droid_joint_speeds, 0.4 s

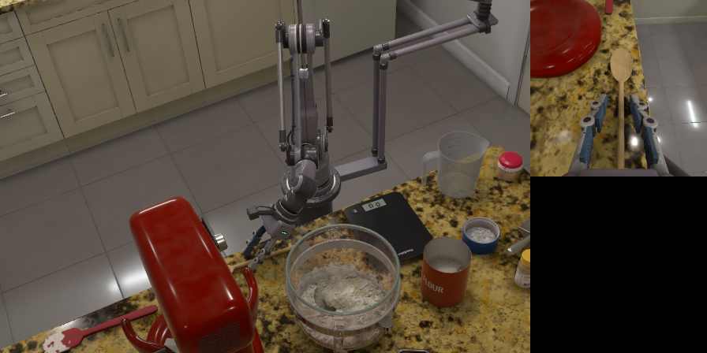R joints 20 -8 141 -38 75 -108, 234 -236 945, 4 -65 -76, -100 -6 0, 38. Camera 1372 -409 2345, -70 14 -70, 29 95 -9

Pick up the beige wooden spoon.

[0.09, 0.09, 0.10, 0.02, -0.05, -0.07, 0.64]
